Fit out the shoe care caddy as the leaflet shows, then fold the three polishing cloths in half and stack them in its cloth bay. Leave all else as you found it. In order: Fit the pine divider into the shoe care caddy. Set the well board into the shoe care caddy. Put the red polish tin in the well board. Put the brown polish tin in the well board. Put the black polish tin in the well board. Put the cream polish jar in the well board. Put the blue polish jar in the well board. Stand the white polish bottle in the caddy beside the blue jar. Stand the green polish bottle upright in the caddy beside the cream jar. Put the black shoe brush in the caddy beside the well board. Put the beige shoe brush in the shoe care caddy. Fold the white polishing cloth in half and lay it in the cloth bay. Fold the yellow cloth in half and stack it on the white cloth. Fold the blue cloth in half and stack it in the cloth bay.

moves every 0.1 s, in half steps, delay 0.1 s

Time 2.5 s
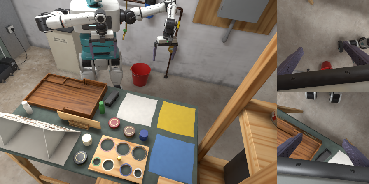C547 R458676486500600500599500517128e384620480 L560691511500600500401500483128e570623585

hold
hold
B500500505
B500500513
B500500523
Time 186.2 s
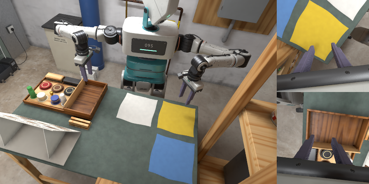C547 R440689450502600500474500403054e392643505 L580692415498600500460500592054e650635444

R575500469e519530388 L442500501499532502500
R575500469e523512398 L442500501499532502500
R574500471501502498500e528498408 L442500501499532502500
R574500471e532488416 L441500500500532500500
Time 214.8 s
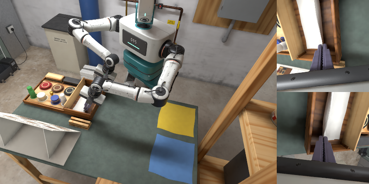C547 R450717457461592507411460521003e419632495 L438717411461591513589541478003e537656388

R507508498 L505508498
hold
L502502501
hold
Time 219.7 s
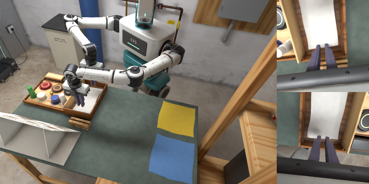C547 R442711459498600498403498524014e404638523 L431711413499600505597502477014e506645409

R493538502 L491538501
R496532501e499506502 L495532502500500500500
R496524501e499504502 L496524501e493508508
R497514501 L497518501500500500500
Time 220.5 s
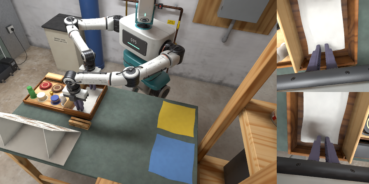C547 R440723459499600498403500524014e403643525 L428723414501600504597500476014e503650413

R500502500 L500502500
R500504500 L500506500
R500504500 L500506500
hold
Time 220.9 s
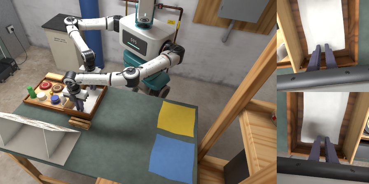C547 R440723459499600498403500524014e403643525 L428723414500600504597501476014e503651413

hold
R497502501 L496500501
R494502500 L493500502
R493502502 L493500502
R492500504 L493502502
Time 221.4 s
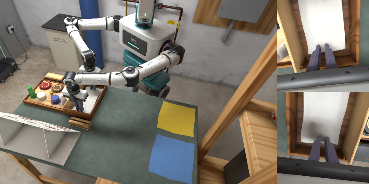C547 R439724459499600498403500524014e403643525 L428723414500600504597501476014e502651415

R492500504 L493500502
R493502502 L493500502
R494502500 L493500502
R493500502 L493500502
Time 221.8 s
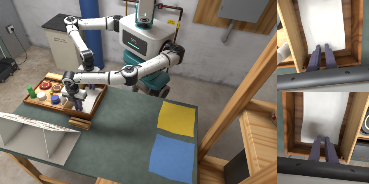C547 R438724460499600498403500524014e403643527 L426723414500600504597501476014e501651417

hold
R498502499
hold
hold
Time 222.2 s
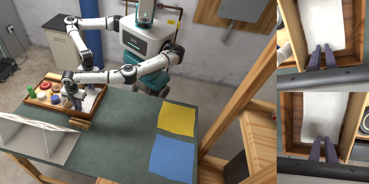C547 R437724460499600498403500524014e402643527 L425723415500600504597501476014e500651418

R500486500 L500486500
R503470499 L503468499
R507454498 L507452498
R509442499 L511444498500498500500
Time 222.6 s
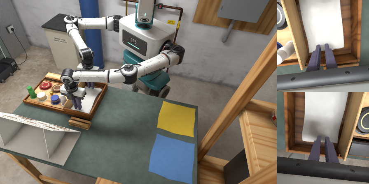C547 R437719460499600498403500524014e402642527 L426719415500600504597501476014e500649417

R511442498500492500500 L527444497501492498500
R516446497500482500500e501486496 L543446494501484498500e540468448
R520450497501480498500e505470493 L552450491500480500500
R522452497501480498500e505468491 L558452493500478500500
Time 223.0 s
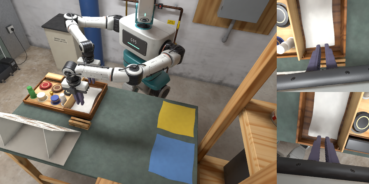C547 R440707459500600497401500515014e403637527 L432706413500600504599500485014e506643409

R524456498500478500500e507476487 L561454496501478498500
R529462497500478500500 L563460497501478498500
R527470497500478500500 L562470499503478499500
R522478499500476500500 L562480499503476499500
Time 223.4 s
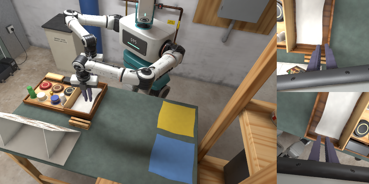C547 R446697459501600497400501499014e404631524 L446697412499600503600501502014e519638398

R520486498500474500500 L561488502501474498500
R520492498501474498500 L559492506501474498500
R520494498501476498500 L561494507501476498500
R522496497500476500500 L563494508501476498500
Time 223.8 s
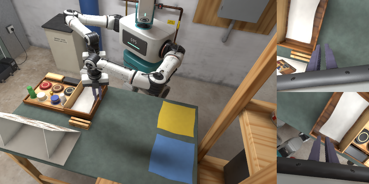C547 R450694459502600497402501479014e405630521 L460694413498600503598501521014e531637390

R525496496500474500500 L563496508501474498500
R523496495500474500500 L561496509501476498500e553490483
R521496495500478500500 L556496509503478499500e550492486
R518496496500482500500 L548496509503480499500
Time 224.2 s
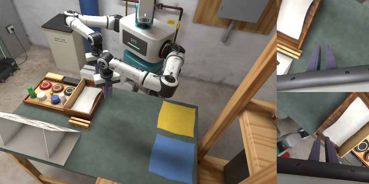C547 R455694458502600498408501461014e406630518 L473693415498600503592501539014e542636386

R514496496500486500500 L536498506501486498500
R510498497500490500500 L523498506501490498500
R505500498 L511500504
hold
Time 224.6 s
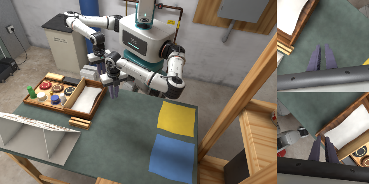C547 R458693457502600498412501452014e408630515 L480693416498600504587500548014e550636384

hold
hold
B500500501
B500500507
B500500517
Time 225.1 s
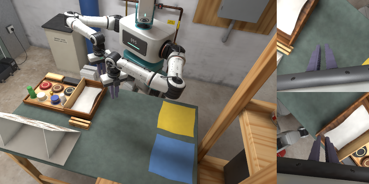C547 R458693457502600498412501452014e408630515 L481693416498600504587500549014e550636384

B500500529
R501500498500498500500 B500500541
L503498499 B500500552
B500500560
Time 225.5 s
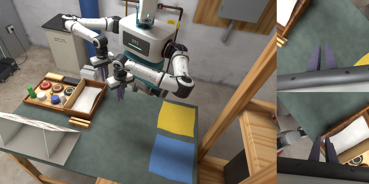C547 R464693449502600498418501443014e408630504 L491693412498600504582500557014e560636386

L503500499 B500500566
R502500501 B500500571
B500500574
B500500575
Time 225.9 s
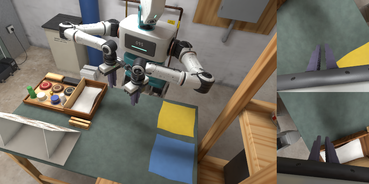C547 R479693437503600499432501427014e411630480 L513693405497600503568500573014e585636394

B500500574
B500500570
B500500564
B500500556
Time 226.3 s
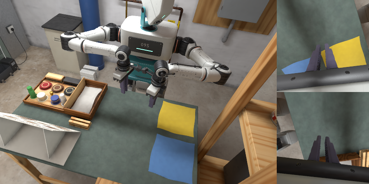C547 R494693428503600499448501415014e422630453 L534693404496600502552500585014e610636410

B500500547
L498500499 B500500537
B500500526
R498500499 L498500499 B500500514
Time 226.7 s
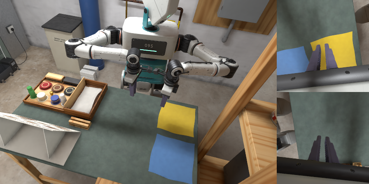C547 R508693423503600500462501407014e431630437 L551693406496600502538500593014e624636423

hold
L498500499
hold
L500500500
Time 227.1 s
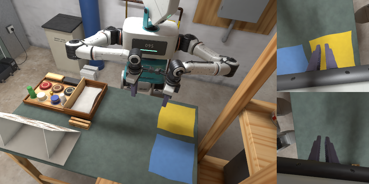C547 R509693423503600500463501407014e433630435 L552693406496600502537500593014e626636425

hold
hold
R513504498500500500528 L515504499500498500528
R529506496 L535508498
R546510495500498500500 L549510498500498500500
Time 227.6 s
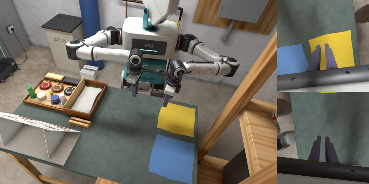C547 R511694423503600500463501407016e434630435 L554693406496600502536500593014e627636425

R556512492500496500500 L558512497500496500500
R558514491500496500500 L562514499500496500500
R561514490500496500500 L564514499500496500500
R560514492500496500500 L565514497500496500500
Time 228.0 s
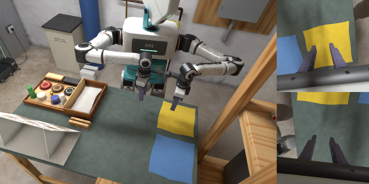C547 R523696421503600500466501406042e445631430 L567696405496600501534500594042e637639432

R560514492498496499500 L563514497500496500500
R561514490498496499500 L562514499501496498500
R561514490500496500500 L562514499501496498500e538504541
R560514492501496498500 L563514497500496500500e536502542
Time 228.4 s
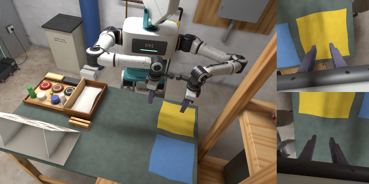C547 R535699419502600500468501405042e459632426 L579699405496600501531500595042e647642441

R560514492499496497500 L563514497500496500500e535506544
R558520491498496499500 L560520498500496500500e528508540
R554528492498496499500 L556528499501496498500e525510537
R543540494 L545540499501496498500e518510528
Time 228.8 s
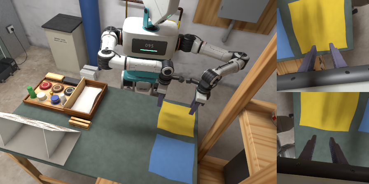C547 R550703417502600500472501404042e472634425 L595703404496600501528500596042e655643450

R530550498500498500500 L530550500
R520552498 L519552500
R513546500 L513548500
R506536500499500497500 L506536500
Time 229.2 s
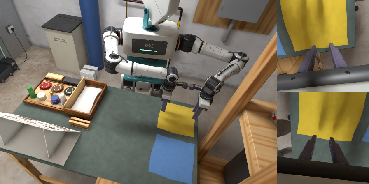C547 R556714416502600500473501404042e480640425 L601714404496600502526499596042e658646455

R504524499 L504524499
R500512500 L502512501
hold
R500500500
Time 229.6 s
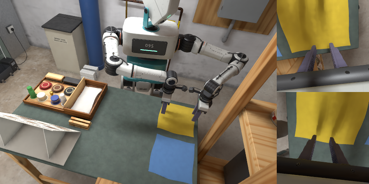C547 R557719416503600500473501404042e481643425 L602719404496600502526500596042e658647456

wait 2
R500504500 L501504498
R500510500 L501510498
R500514500 L499514497
R501516498 L499518497
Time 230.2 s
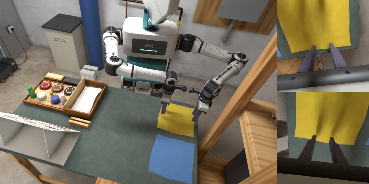C547 R557720416503600500473501404042e481643425 L602720404496600501526500596042e658648456

R499518497 L499518497498500499500
R498520499 L499518497
R498518499 L501518498
R501514498498500499500 L501516498
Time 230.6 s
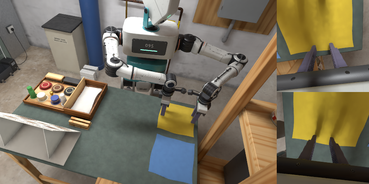C547 R557724416503600500473501404042e481645425 L602723403497600501526500596042e658649455

R501510498 L499510497
R500508500 L499506497
L501504498
hold
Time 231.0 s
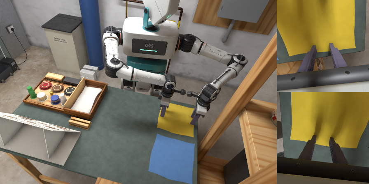C547 R557726416503600499473500404042e481646425 L602726403497600501526500596042e657649455

hold
R500504500500500500497 L501504498500500500497
L501504498500500500496
L501502498499500502508
R500504500500500500497
L502504501500500500497
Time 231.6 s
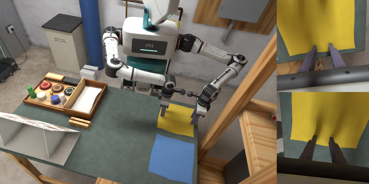C547 R557726416503600499473500404039e481646425 L602726403496600501526500596038e657650455

R498504499500500500497
hold
R498504499500500500497
hold
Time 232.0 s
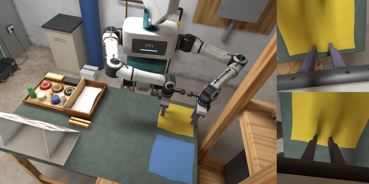C547 R557726416504600499473500404031e481646425 L602726403496600501526500596035e657650455

R498504499502500501497 L500504500500500500497
hold
R500504500500500500497 L500504500500500500497
hold
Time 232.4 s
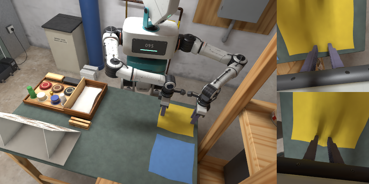C547 R557726416504600499473500404029e481647425 L602726403496600501526500596033e657650455

R500504500500500500497 L500504500500500500497
hold
R500504500500500500497 L500504500500502500497
hold
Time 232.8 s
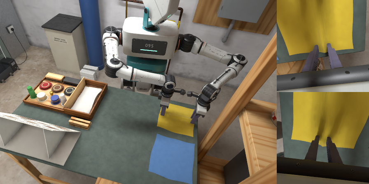C547 R557726416504600499473500404021e481647425 L602726403497600501526500596025e657650455

R500504500502500501497 L501504498500500500497
hold
R499504502500500500497 L500502500500500500497
hold
